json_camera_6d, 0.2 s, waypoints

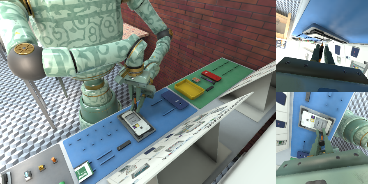R -12 18 636, 1 77 64, -93 -23 29, 17. L -12 75 670, -33 88 -33, 92 23 -31, 16. Base. Camera 542, -1 -76 -64
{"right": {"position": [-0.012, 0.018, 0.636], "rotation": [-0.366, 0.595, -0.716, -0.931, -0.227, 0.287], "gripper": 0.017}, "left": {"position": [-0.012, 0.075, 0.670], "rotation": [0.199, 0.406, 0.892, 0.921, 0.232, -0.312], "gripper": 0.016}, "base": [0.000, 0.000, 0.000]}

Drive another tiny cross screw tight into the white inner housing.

{"right": {"position": [-0.012, 0.020, 0.638], "rotation": [-0.365, 0.598, -0.714, -0.931, -0.231, 0.283], "gripper": 0.000}, "left": {"position": [-0.012, 0.075, 0.670], "rotation": [0.200, 0.406, 0.892, 0.921, 0.233, -0.313], "gripper": 0.016}, "base": [0.000, 0.000, 0.000]}
